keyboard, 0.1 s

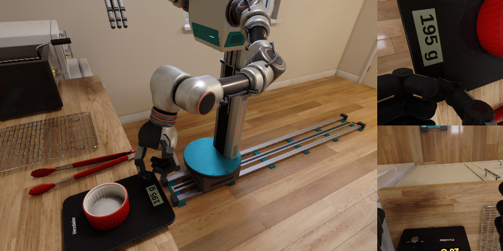R -292 148 967, 0 100 0, 46 0 -89, 126, tips 0 -75 145, 23 74 147, 0 74 147, -23 74 147. L -95 413 395, -27 94 -21, -93 -31 -20, 0, tips 0 0 145, 23 -11 108, 0 -12 109, -23 -11 108. Base. Camera 451, 1 56 83, 100 -2 0

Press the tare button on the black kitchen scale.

-
